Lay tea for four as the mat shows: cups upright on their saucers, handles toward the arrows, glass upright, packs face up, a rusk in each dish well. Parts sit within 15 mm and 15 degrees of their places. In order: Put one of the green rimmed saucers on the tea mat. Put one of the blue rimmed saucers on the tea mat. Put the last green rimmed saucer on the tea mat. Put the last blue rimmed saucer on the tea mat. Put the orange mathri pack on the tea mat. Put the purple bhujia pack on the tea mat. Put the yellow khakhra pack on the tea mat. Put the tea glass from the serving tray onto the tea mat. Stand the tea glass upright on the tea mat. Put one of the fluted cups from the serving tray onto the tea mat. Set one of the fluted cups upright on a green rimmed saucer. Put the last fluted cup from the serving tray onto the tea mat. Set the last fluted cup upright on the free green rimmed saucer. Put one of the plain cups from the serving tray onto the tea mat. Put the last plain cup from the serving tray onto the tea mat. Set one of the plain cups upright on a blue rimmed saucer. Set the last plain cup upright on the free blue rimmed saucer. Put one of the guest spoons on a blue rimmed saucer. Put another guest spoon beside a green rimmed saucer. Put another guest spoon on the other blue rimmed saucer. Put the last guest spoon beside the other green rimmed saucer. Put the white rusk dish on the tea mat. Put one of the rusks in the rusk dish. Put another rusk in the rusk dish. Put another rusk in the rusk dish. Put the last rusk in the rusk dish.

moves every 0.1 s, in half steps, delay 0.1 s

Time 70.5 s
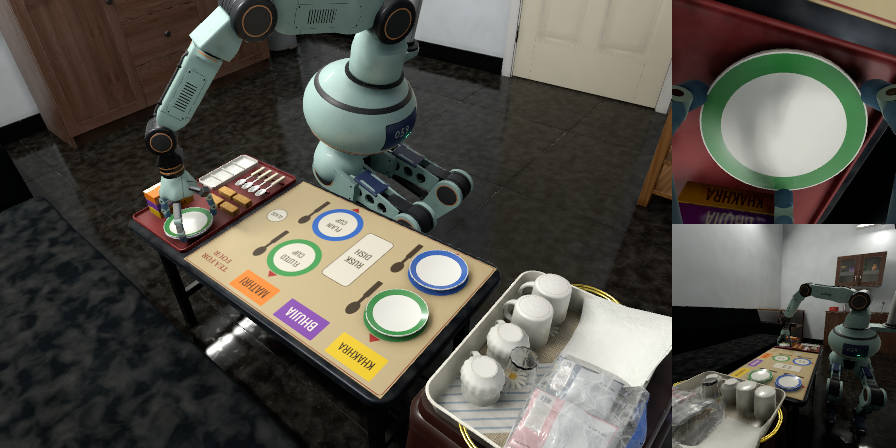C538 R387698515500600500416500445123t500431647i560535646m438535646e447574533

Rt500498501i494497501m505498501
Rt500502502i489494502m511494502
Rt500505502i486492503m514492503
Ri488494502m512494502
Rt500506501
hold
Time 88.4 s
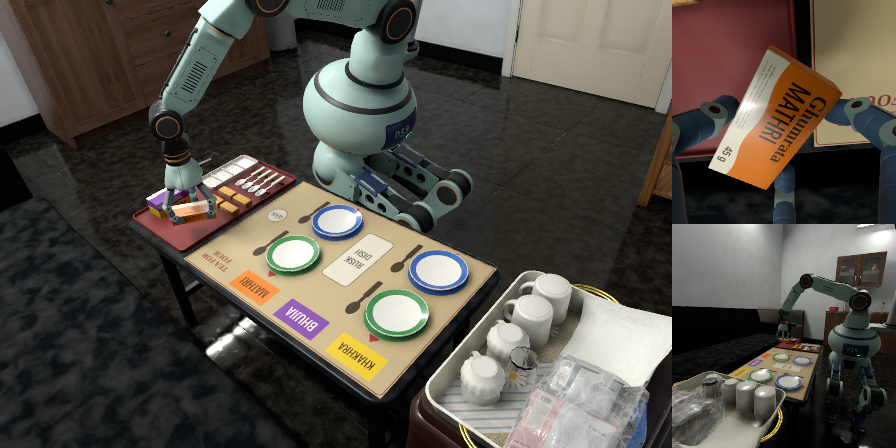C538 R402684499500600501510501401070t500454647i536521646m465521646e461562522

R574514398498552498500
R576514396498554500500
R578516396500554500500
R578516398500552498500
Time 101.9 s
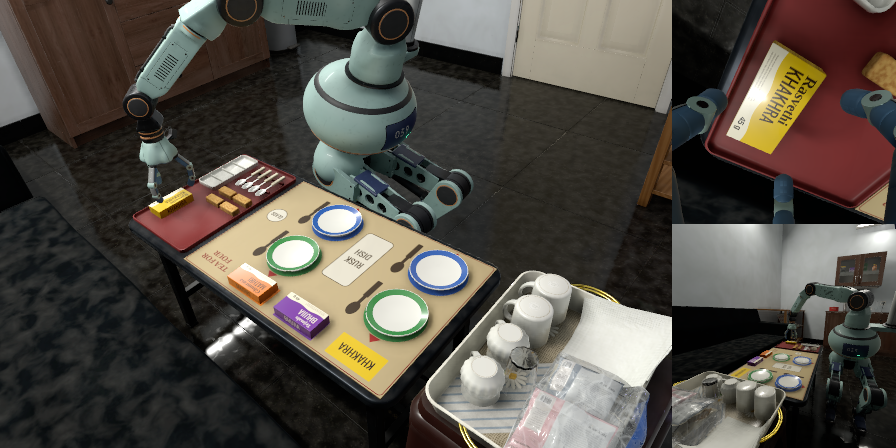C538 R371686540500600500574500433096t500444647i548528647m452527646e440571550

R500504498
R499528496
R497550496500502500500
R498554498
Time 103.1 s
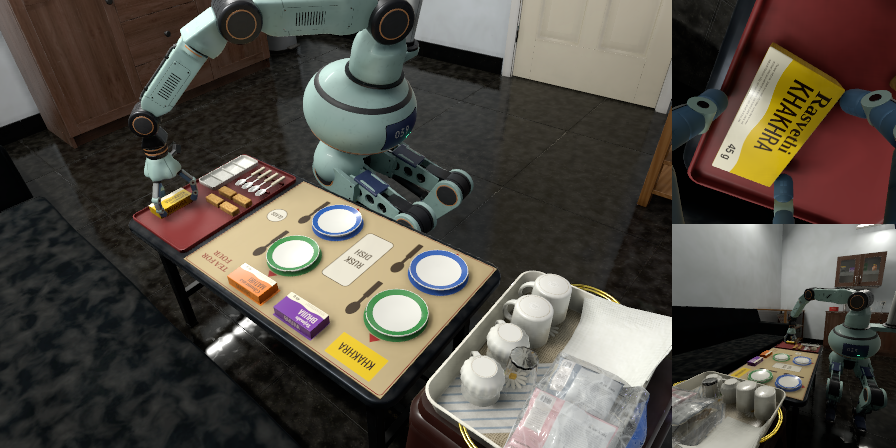C538 R370698539500600500574500432084t500450647i544525647m456525647e437580549

Rt500507500i490494500m510494500
Rt500499500i490494500m499500500
Rt500501500i499499500m500499500
Rt500506499i499498499m504496499
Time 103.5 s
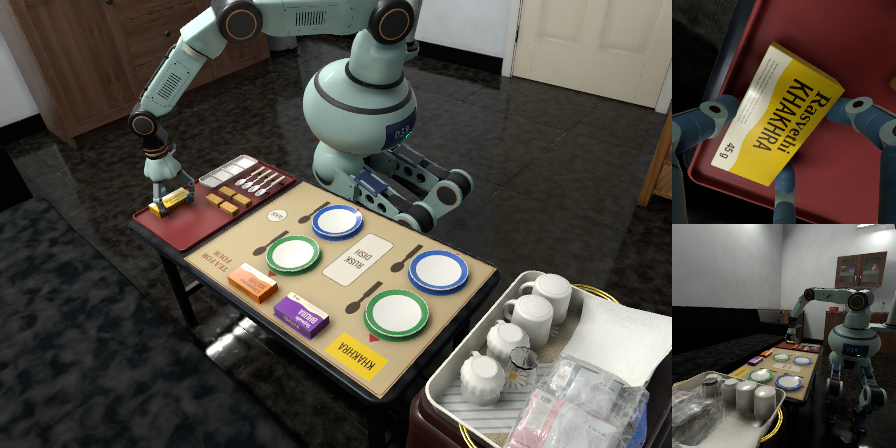C538 R370698539500600500574500432072t500452647i535522647m462522647e437580549

Rt500510498i498497498m508495498
Ri496495499
Ri496495499m505495499
Rt500507499m504494499
Ri496494499m503493499
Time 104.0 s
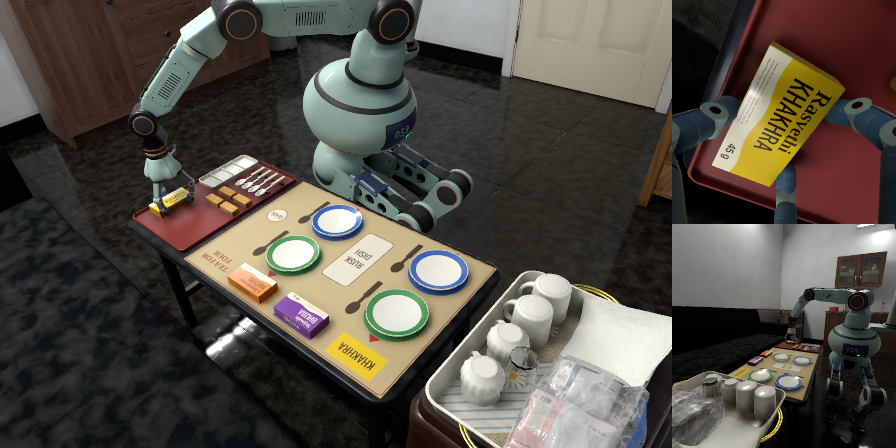C538 R370698539500600500574500432069t500454647i535522646m465522646e437580549

hold
R500486500
R500462500
R500448500
R500448500i498494499
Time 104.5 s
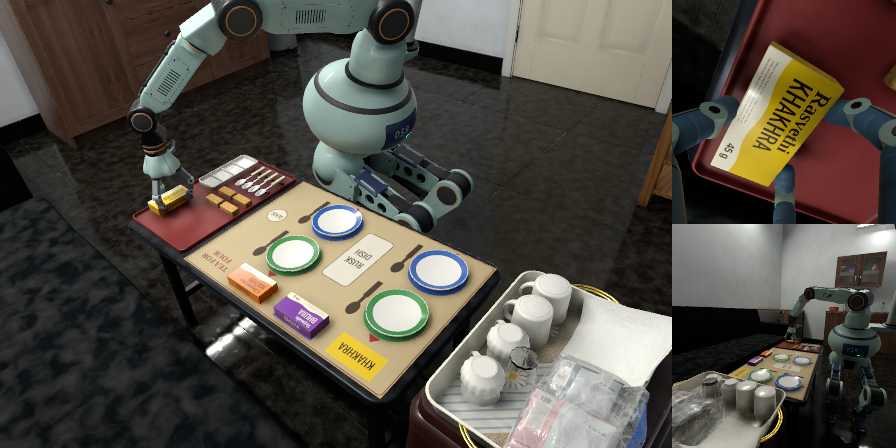C538 R370691539500600500574500432069t500454647i535521646m465521646e439575549

R500462500
R500482500
R500496500
Rm502494499
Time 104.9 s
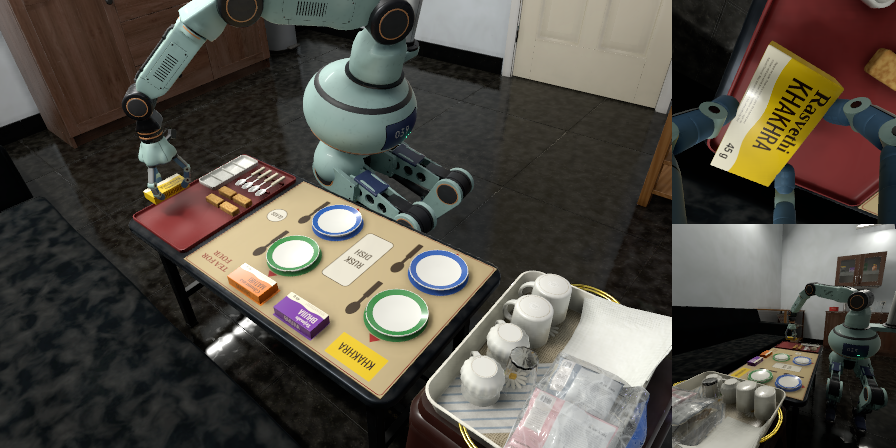C538 R370686539500600500574500432070t500454647i535521646m465521646e440571550

hold
B503501500
B511502500
B523503499
R502498498 B535504499
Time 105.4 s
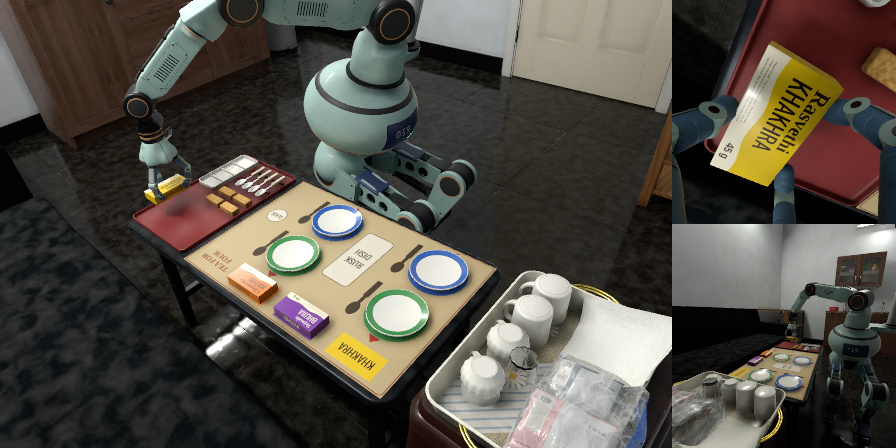C538 R373686538500600500574500432070t500453647i535521646m465521646e444571547

B545506499
B553507498
B559508498
B562508498
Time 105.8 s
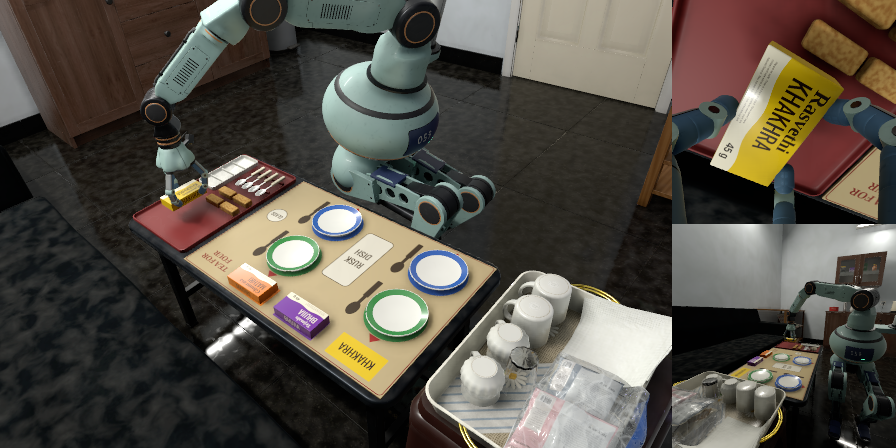C538 R393686525500600500573500432070t500453647i535521646m465521646e462571535

B563509498
B561508498
B558508498
B551507499
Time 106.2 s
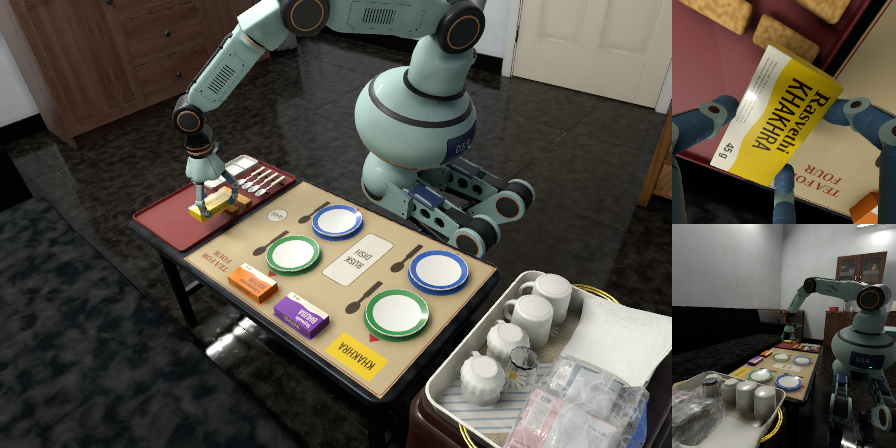C538 R413686512500600500573500431070t500454647i535521646m465521646e485571520

B543506499
B532504499
B521503499
B509501500
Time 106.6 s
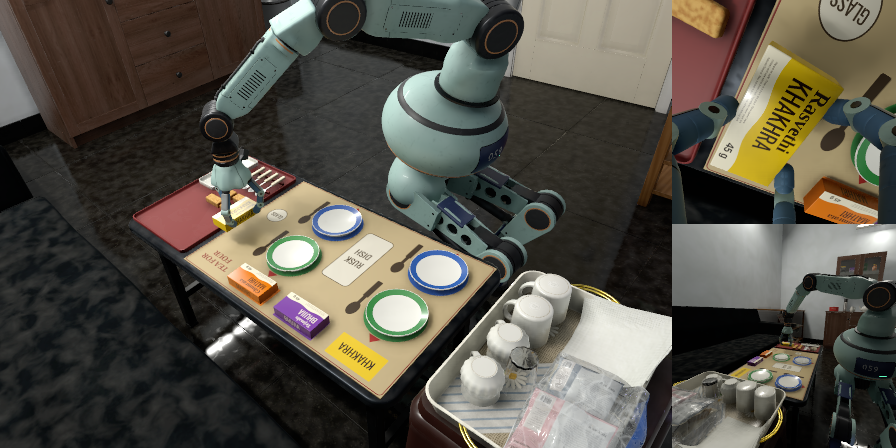C538 R428686502500600501573500431070t500453647i535521646m465521646e497571511

hold
hold
hold
hold
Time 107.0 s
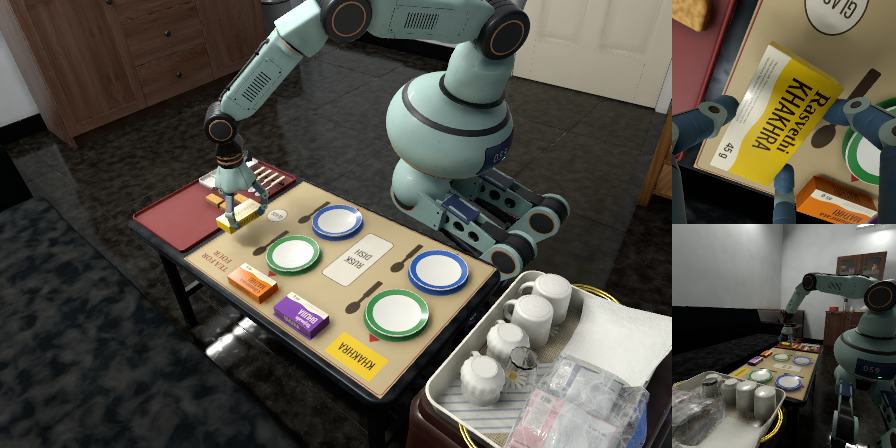C538 R428686502500600500573500431070t500453647i535521646m465521646e497571511

hold
R503476495500502500500
R511456484500508500500
R533468449500522500500
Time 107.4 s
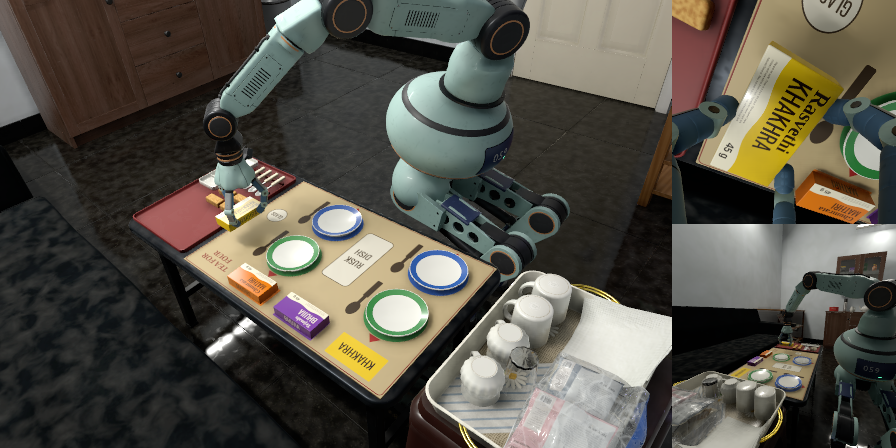C538 R430680499500600500569500427070t500453647i535521646m465521646e499567510

R553490417500536500500
R563502401500544500500
R568508396500546498500
R571510391498548498500
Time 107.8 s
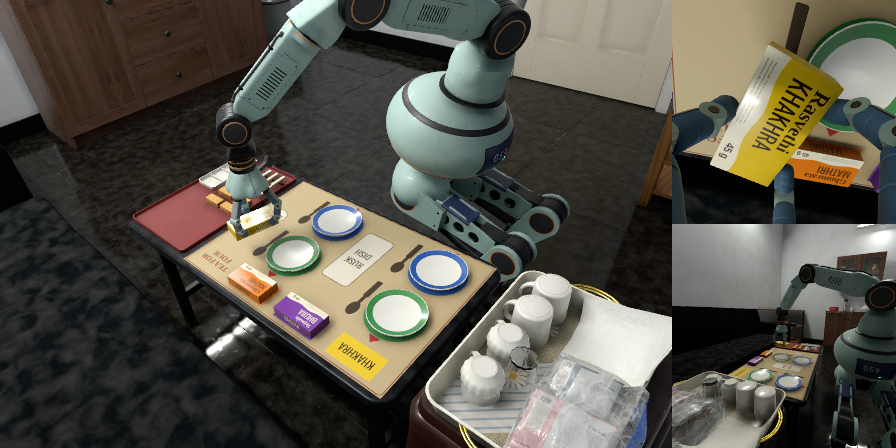C538 R444681477500600501541501409070t500453647i535521646m465521646e508563497

R569508391498548500500
R567508394500546500500
R569508393498548498500
R569508393498548498500
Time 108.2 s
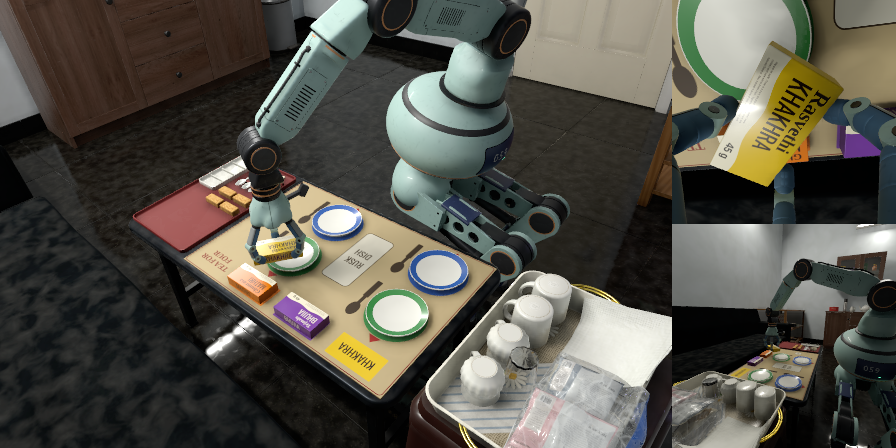C538 R458683456500600501511501401070t500453647i535521646m465521646e518563484

R569508393498548498500
R567508394498548498500
R567508394498548498500
R567508394500546498500
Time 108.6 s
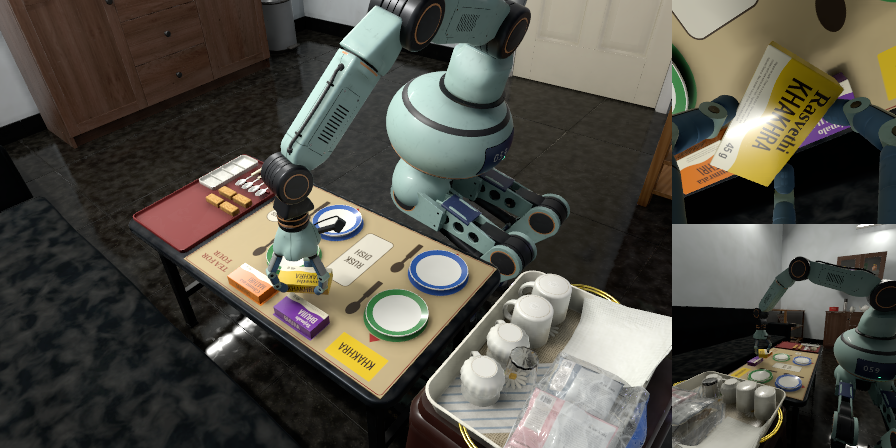C538 R475685429500600500470500405070t500453647i535521646m465521646e528567472

R569508393500548498500
R568508396498548500500
R567514400498546500500
R552532419498536498500
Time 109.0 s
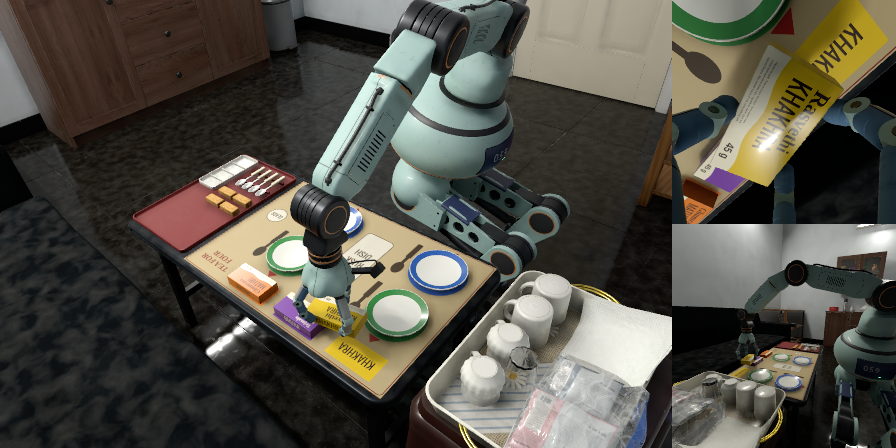C538 R488687409500600501442500419070t500453647i535521646m465521646e537577463

R534550445498524498500
R515550473498512500500
R503538493
R500520500
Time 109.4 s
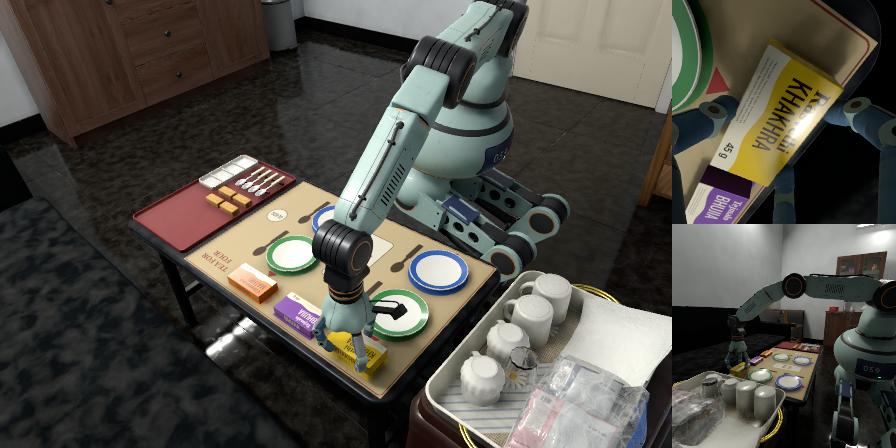C538 R493697402500600500433500426070t500453647i535521646m465521646e538589461

R500506500
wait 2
R498500500
hold
Rt500504500i499497500m501497500
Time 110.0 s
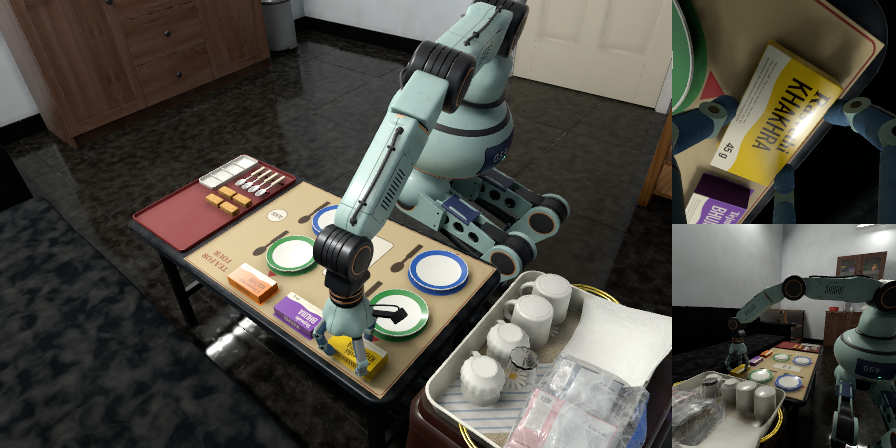C538 R493698402500600500433500426070t500453647i535521646m465521646e538589461

Rt500499500i499500500m501500500
Rt500498500i502501500m498501500
Rt500496500i504502500m496502500
Rt500496500i508504500m492504500
Rt500496500
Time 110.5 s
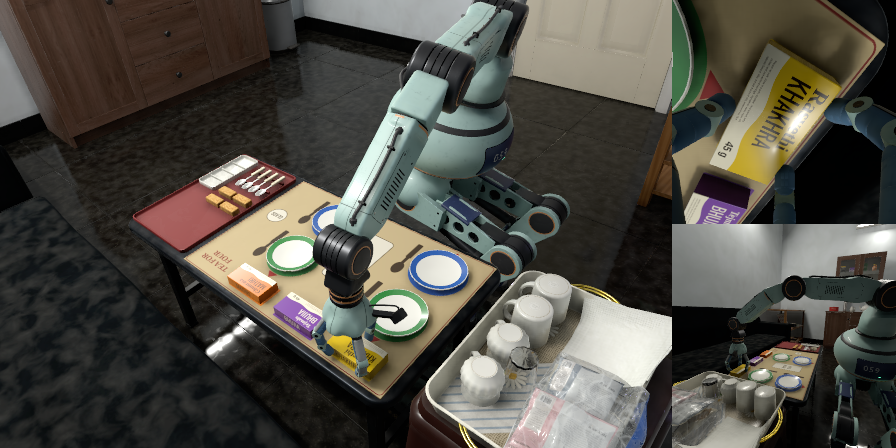C538 R493698402500600500433500426078t500449647i539523646m461523646e538589461

Rt500501500m496502500
R500488500t500512500i496497500m504497500
R502464500i492495500m509495500
R517442495500492500500t500500499i499499500m501499500
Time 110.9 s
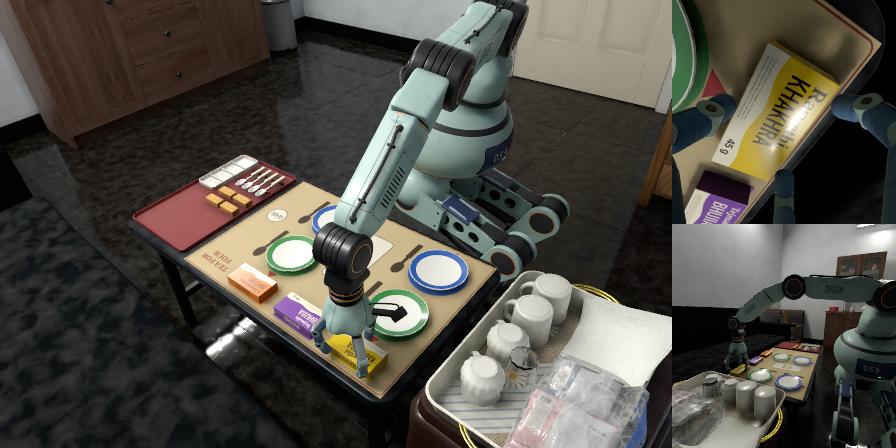C538 R493694402500600500433500426073t500457647i539522646m461523646e539586461

R540428486502476500500t500503499i493496499m507496499
R567426475502458500500t500506499i491495499m509495499
R588436469500444500500t500505500i496498500m504498500
R601446465500436500500i499499500m501499500
